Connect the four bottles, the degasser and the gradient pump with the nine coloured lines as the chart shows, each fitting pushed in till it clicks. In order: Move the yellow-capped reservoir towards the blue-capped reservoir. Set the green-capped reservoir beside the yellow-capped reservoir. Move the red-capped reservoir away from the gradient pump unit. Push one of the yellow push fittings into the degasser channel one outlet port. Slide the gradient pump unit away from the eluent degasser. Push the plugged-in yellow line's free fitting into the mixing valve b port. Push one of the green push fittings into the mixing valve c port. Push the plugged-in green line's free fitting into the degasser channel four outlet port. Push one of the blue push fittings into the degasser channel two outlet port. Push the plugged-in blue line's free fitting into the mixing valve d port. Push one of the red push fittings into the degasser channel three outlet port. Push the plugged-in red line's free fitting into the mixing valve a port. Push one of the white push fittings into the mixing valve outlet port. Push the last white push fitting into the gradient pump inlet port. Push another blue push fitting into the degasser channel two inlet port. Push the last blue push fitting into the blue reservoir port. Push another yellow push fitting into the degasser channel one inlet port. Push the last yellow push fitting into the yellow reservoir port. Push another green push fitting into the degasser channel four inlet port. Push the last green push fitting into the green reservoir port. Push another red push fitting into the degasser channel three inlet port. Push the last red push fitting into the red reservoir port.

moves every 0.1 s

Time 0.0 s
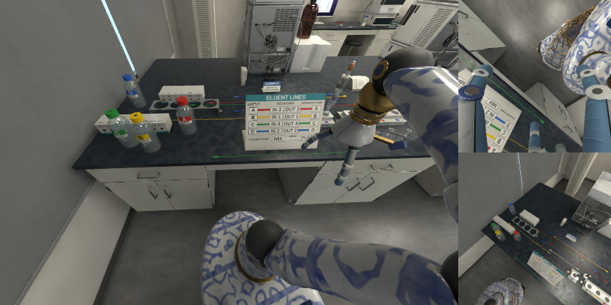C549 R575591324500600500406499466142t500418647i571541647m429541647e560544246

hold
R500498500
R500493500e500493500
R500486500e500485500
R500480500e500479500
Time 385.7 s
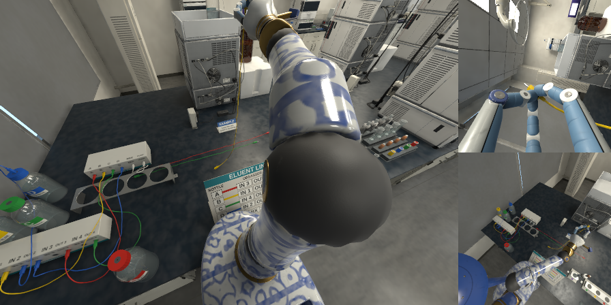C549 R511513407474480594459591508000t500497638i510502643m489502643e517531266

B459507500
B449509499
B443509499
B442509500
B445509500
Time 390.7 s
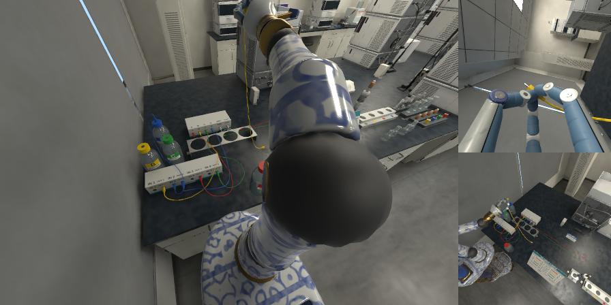C549 R511513407474479594459591509000t500497638i510502643m489502643e517531267

hold
hold
hold
hold
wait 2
Re504500499
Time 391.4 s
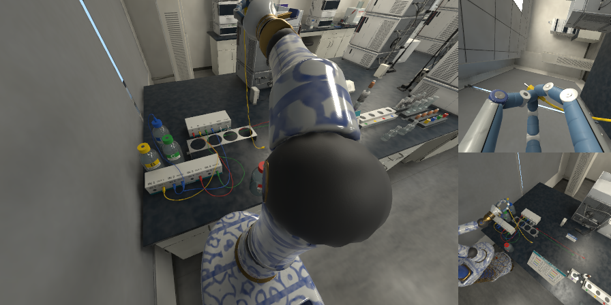C549 R511513407474479594459591509000t500497638i510502643m489502643e517531267

hold
R496504496e504500495
R490510491e501501489
R481518484498500499500
R473526478495500497500
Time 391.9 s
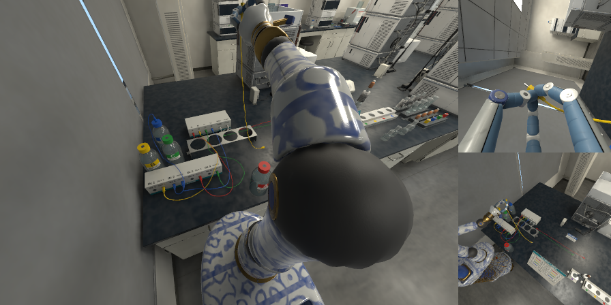C549 R508516405474480594459591508000t500497638i510502643m489502643e518531263

R467533472491499496500
R463536469487499495500
R464536469486499494500
R466535472486499493500
R470531476488498494500
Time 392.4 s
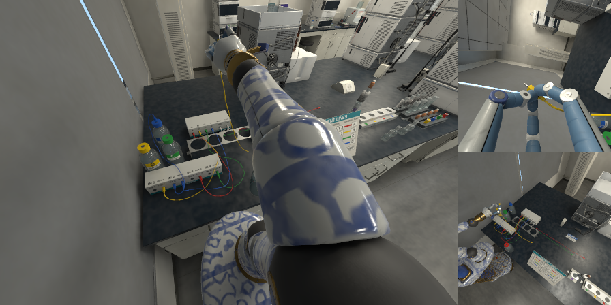C549 R489536388472502596468594488000t500497638i510502643m490502643e517534247

R474526480489498495500
R477524483490499496500
R478524485491499496500
R474528481490498496500
R467535476487497494500
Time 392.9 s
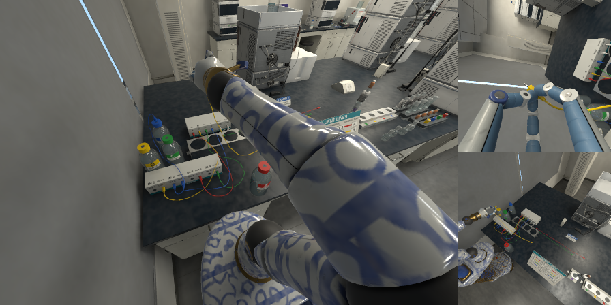C549 R476550378470521593477593471000t500497638i510502643m489502643e532535247

R463540473484497493500
R461543473483497493500
R461544474483496493500
R463545475484495493500
R464547476484495494500
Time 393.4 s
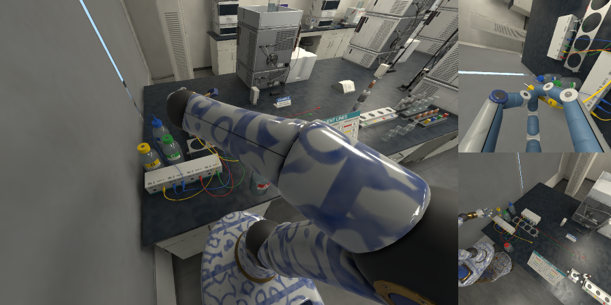C549 R456573363469550581491583445000t500497638i510502643m490502643e534533256

R465549477484496494500
R467550479484496495500
R469551480486496495500
R470553480488496496500
R471554480491497498500
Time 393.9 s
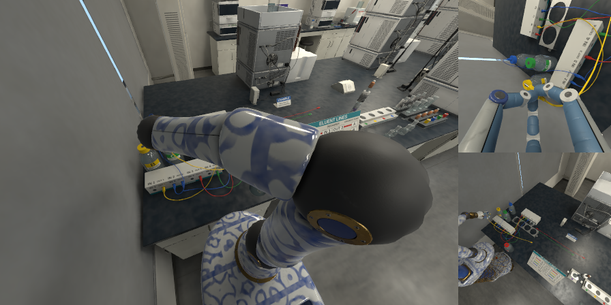C549 R439601351471571564502567426000t500497638i510502643m490502643e522530269

R473554481494497499500
R476554482496498499500
R477552483
R478551484
R478551484
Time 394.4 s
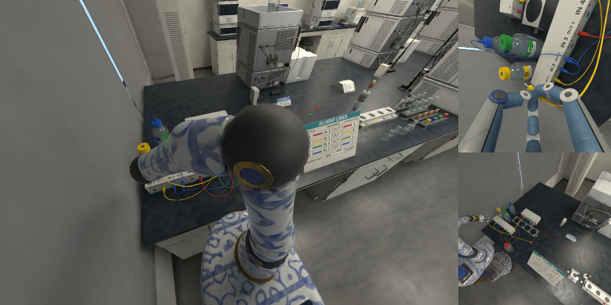C549 R426629341471576558505562422000t500497638i510502643m490502643e505533282

R479554485
R478557486
R477559486
R477559487
R477559490500500502500
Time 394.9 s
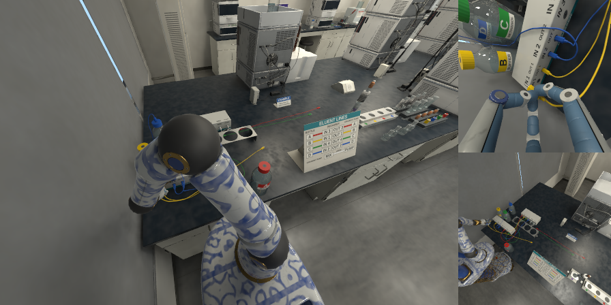C549 R414660334471576558506562422000t500498638i510502643m490502643e479545294

R478556494
R480550499
R483539503
R487529508
R490519510
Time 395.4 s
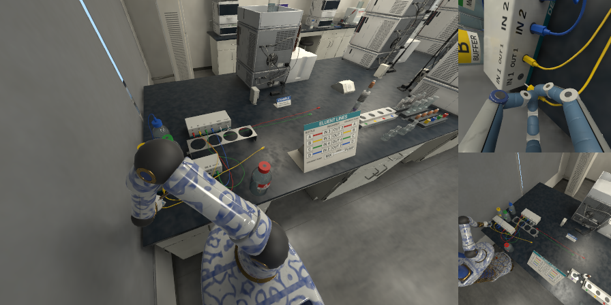C549 R405684333471576559505562422000t500498638i510502643m490502643e461564300

R493510510
R496504506
R499501503
hold
hold
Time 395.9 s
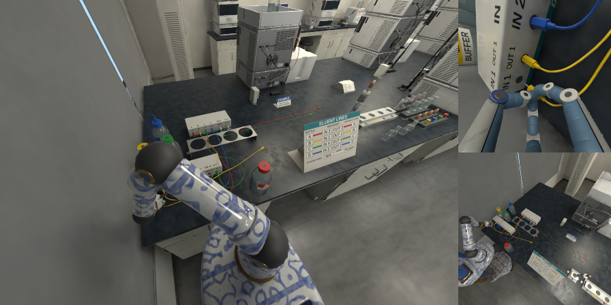C549 R403687336470575559505563422000t500498638i510502643m490502643e459567302

hold
R499499503498498499500
R498498507496497498500
R499497509495497498500
R498497508495497499500
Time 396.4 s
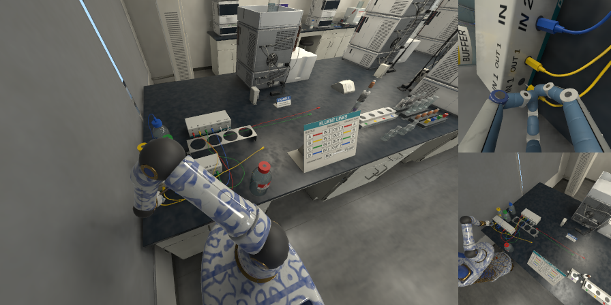C549 R402687338470579553510558419000t500498638i510502643m490502643e461566304

R498498506496498499500
R497500505
R497501503
R497502503
R498501503
